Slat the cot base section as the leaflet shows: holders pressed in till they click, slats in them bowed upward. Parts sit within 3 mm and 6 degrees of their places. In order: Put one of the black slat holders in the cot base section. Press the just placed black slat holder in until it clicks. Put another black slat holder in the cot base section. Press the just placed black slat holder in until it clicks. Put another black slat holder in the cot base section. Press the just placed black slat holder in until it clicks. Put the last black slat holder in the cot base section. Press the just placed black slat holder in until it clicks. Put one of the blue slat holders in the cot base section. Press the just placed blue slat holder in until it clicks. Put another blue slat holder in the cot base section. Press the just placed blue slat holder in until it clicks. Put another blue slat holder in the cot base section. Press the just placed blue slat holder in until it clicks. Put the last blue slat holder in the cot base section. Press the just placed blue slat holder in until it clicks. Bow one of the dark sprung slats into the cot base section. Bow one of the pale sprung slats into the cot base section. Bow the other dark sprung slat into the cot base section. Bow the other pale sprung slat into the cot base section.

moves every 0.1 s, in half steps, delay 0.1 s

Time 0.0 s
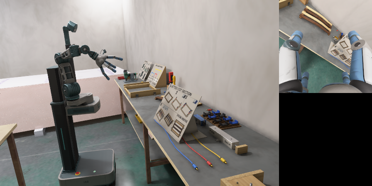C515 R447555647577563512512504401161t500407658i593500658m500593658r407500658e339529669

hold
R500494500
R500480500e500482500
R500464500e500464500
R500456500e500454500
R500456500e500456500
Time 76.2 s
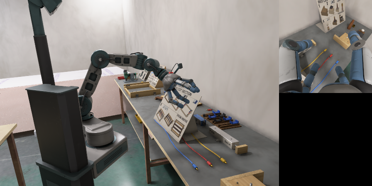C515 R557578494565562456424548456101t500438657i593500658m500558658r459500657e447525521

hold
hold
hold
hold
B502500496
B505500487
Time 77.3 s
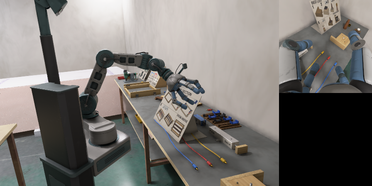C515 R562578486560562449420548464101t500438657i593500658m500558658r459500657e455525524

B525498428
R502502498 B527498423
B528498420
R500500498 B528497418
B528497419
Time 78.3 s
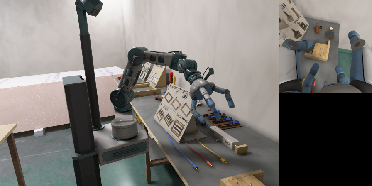C515 R571578437524562425413548512101t500438657i593500658m500558658r459500657e500525525

B515499460
B511499472
R501498502 B507499482
B503499492
R501500502
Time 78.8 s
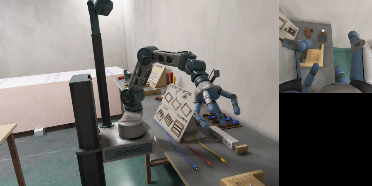C515 R570578424514562423416548524101t500438657i593500658m500558658r459500657e512525521

hold
hold
R500500500
hold
hold
R519496505500488500500 B500500500
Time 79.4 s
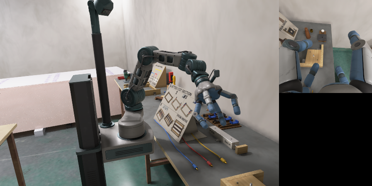C515 R570578424514562423416548524101t500438657i593500658m500558658r459500657e512525521

R541490510500472500500
R564486516500458500500e488484507
R577484523500448500500e492482506
R587486530500442500500e494484501
R586484537500440500500e498490494
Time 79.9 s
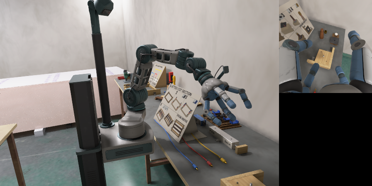C515 R585576428537562431412548496101t500438657i593500658m500558658r459500657e510523522

R584484542500440500500e504494489
R583486547499440498500e513498484
R581488552499438498500
R579490557501438497500
R578492565502440499500
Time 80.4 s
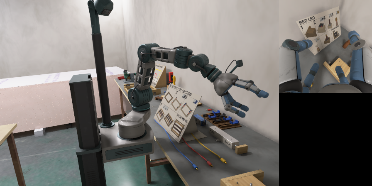C515 R607572441567561458426547451101t500438657i593500658m500558658r459500657e512521519

R576494570500440500500
R572496576499440498500
R567498580501440497500
R563500586502440499500
R562504593502440499500
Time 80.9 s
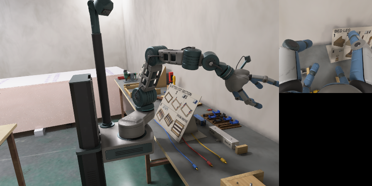C515 R626571462579561497461547421101t500438657i593500658m500558658r459500657e522525509

R556506600502440499500
R549506605501440497500
R543510610501440497500e570532455
R538514614502438499500e575538461
R532516621502440499500e575522468
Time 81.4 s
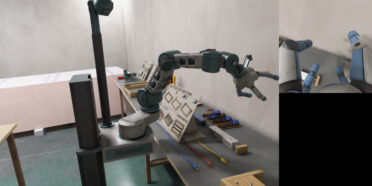C515 R639572490570561537507546412101t500438657i593500658m500558658r459500657e537531498

R525518624502440499500e571504478
R514520629502442499500e566500487
R506522630502442499500e563498490
R498526632502444499500e560500494
R492530628501446497500e558504499
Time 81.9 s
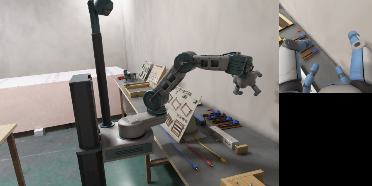C515 R642577524542561567550546427101t500438657i593500658m500558658r459500657e555534494

R480532626501448497500e554510505
R472534627502450499500e553516508
R464536624502452499500e551522513
R458538620500454500500e547528519
R450542617500456500500e543534525
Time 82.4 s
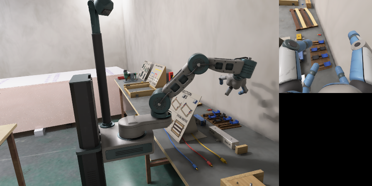C515 R635586556509560579578546457101t500438657i593500658m500558658r459500657e569536495

R445548611502460499500e539538535
R451562589502468499500e530536539
R460576565500476500500
R477586534500486500500
R492590512
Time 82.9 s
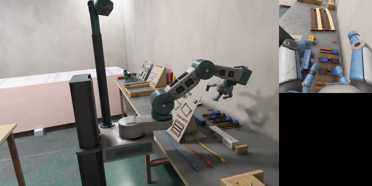C515 R622602579485561578587546481101t500438657i593500658m500558658r459500657e578545504

R500590500
R500588500
R500576500
R500560500
R499542498
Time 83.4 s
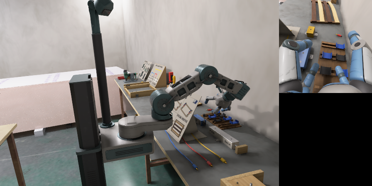C515 R622624580484560578587546482101t500438657i593500658m500558658r459500657e582552506

R500526500
R500512500
hold
R500500500
hold
hold
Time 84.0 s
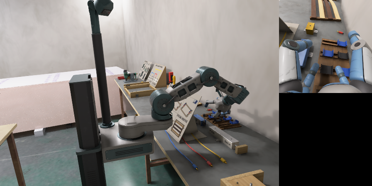C515 R622629580484560578587546482101t500438657i593500658m500558658r459500657e583555506

R504516498501502502500
R508534499
R508540499500502500500
R503534501500502500500
R500526500
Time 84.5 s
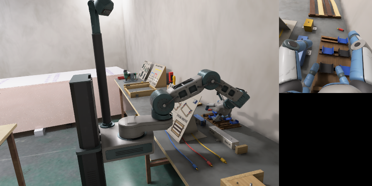C515 R623635580485560579587546481101t500438657i593500658m500558658r459500657e585559506

R500520500
R502512499
hold
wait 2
Rm500489500r508500500
hold
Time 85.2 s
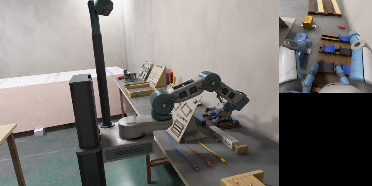C515 R623639580485560579587546481101t500438657i593500658m500558658r459500657e586562507

Rr507500500
Rm500493499r506500500
Rm500490499r509500499
Rm500487498r511500498
Rm500484497r513500497
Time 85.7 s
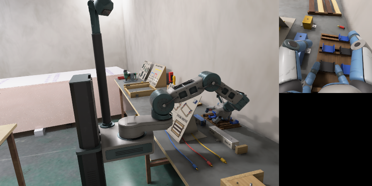C515 R623639580485560579587546481094t500438657i593500658m500551658r465500658e586562507

Rm500481496r513500496
Rr513500495
hold
hold
R500478500
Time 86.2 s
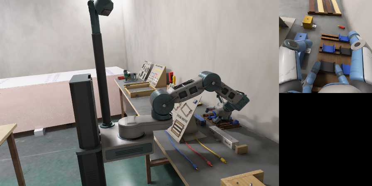C515 R623639580485560579587546481094t500438657i593500658m500551658r468500658e586562507

R500454500
R500428500
R501416493500502500500
R508412468500506500500
R519416437500510500500
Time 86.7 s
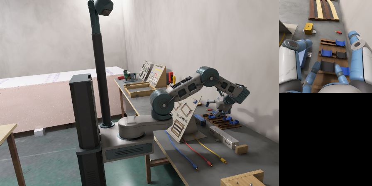C515 R623626580486560579586546480094t500438657i593500658m500551658r468500658e583554506

R526430404500516500500
R529442385500520500500
R523448375500522500500
R516450371501524502500
R510452372503526501500
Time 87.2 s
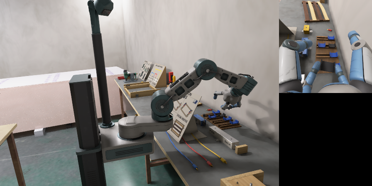C515 R630608555499561580583546467094t500438657i593500658m500551658r468500658e576542490

R504452372500526500500
R497452371500526500500
R490452371500528500500
R485454369500528500500
R480454372500528500500
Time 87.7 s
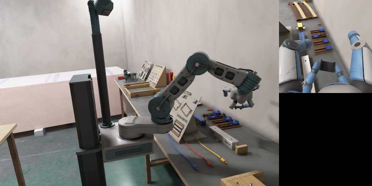C515 R631595521518560578572546448094t500438657i593500658m500551658r468500658e562532473

R473454372501530502500
R470456374499530503500
R464456376498530501500e431476451
R460458376500530500500e424478445
R454458374500530500500e422482444
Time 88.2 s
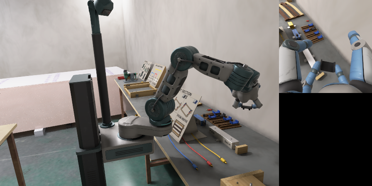C515 R625583487539560570554546430094t500438657i593500658m500551658r468500658e545525460

R452458377500530500500e424486450
R449460381500530500500e420490451
R444460380500530500500e419492452
R440460380500530500500e420496456
R440462386500530500500e426498460
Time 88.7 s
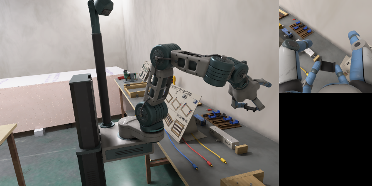C515 R612572454557560556533546418094t500438657i593500658m500551658r468500658e524521447

R448470405502526499500e436500467
R459476424502520499500e450500474
R471484447500514500500e466500482
R481490465500510500500
R490494482
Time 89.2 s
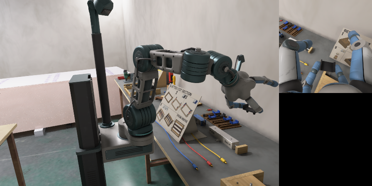C515 R600565430567560543515546413094t500438657i593500658m500551658r468500658e508521439

hold
hold
hold
hold
hold
B498500506
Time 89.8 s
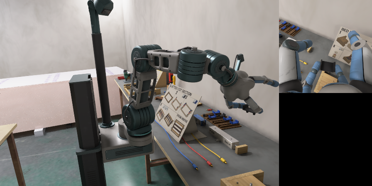C515 R599564428568560542513547412094t500438657i593500658m500551658r468500658e507521438

B494500516
B490500528
R501500502 B487500538
R501500504 B483499548
B480499557
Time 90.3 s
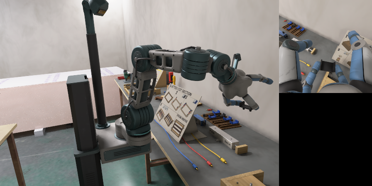C515 R600564439564560548521547414094t500438657i593500658m500551658r468500658e508521440

B477499563
B475498568
R500500500 B473498574
B472498576
B472498577
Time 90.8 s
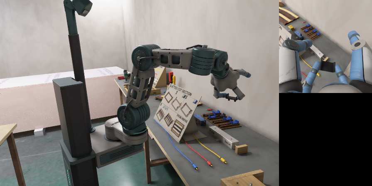C515 R597564471549560563542547422094t500438657i593500658m500551658r468500658e508521448

B472498577
B473498575
B474498571
B476498566
B479498559
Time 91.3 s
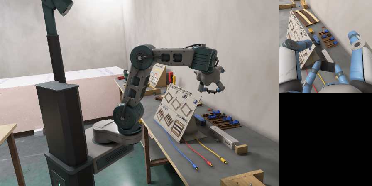C515 R584564503530560574563547438094t500438657i593500658m500551658r468500658e505521456

B482499550
B485499541
R501500498 B488499532
R501500498 B492499522
B496499510
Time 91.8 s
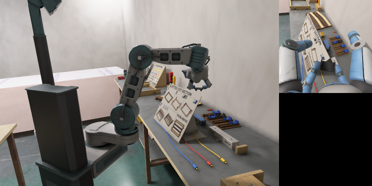C515 R573564520517560578572546449094t500438657i593500658m500551658r468500658e503521460

R501500498 B501499506
B507500513
B514500526
B521500539
R499500506 B526501550
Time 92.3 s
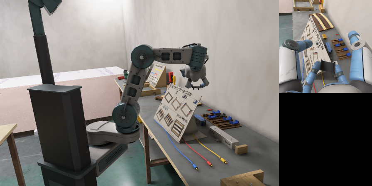C515 R572564530513560579575547453094t500438657i593500658m500551658r468500658e504521465

R500500504 B531501561
B535502568
R501500503 B539503574
B542503578
R498500503 B543503579
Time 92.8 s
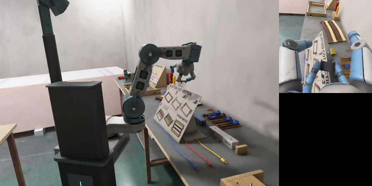C515 R562564578494560580584547472094t500438657i593500658m500551658r468500658e511521497

B543504580
B543504580
B541504575
B539503569
B535503562
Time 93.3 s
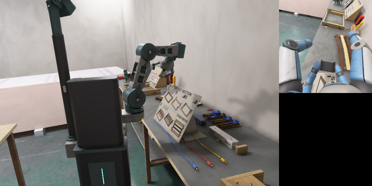C515 R534564632471560575588547497094t500438657i593500658m500551658r468500658e509521539

B531502553
R501500497 B526502544
B520501533
B513501523
R503498497 B506501511
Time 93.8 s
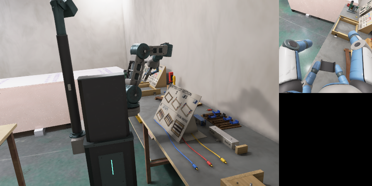C515 R510564660458560568588546512094t500438657i593500658m500551658r468500658e500521567

R503498497
R503498497
hold
hold
B500500500
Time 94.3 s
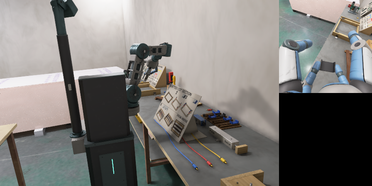C515 R509564661458560568588547513094t500438657i593500658m500551658r468500658e499521569

B503500500
R500500500 B508500500
B513500500
B517500499
B522500499
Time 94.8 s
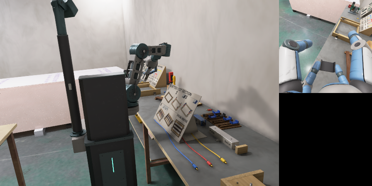C515 R508564665458560568587547514094t500438657i593500658m500551658r468500658e499521572

B527500498
B532500498
B537500498
B541500499
B545500499
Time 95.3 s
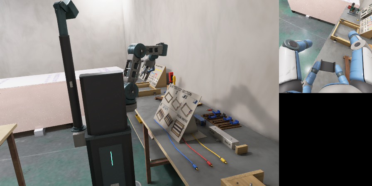C515 R504564681458560568587547514094t500438657i593500658m500551658r468500658e495521588

B549500499
B552500499
B556500500
B559500500
B562500500
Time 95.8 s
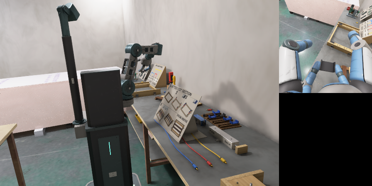C515 R497564709458560568587547514094t500438657i593500658m500551658r468500658e488521614

B565500500
B568500500
B569500500
B571500501
B572500501
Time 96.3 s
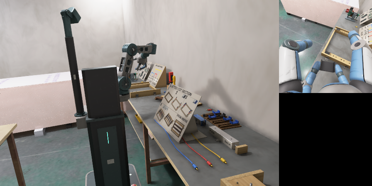C515 R489564745458560568587547514094t500438657i593500658m500551658r468500658e480521649

B573500500
B574500500
B574500500
B574500501
B574500500
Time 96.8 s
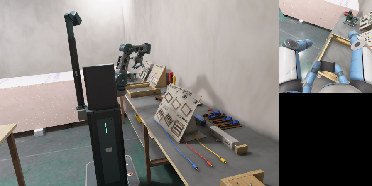C515 R479564784458560568587547514094t500438657i593500658m500551658r468500658e470521689

B573500500
B572500500
B571500501
B569500501
B567500500
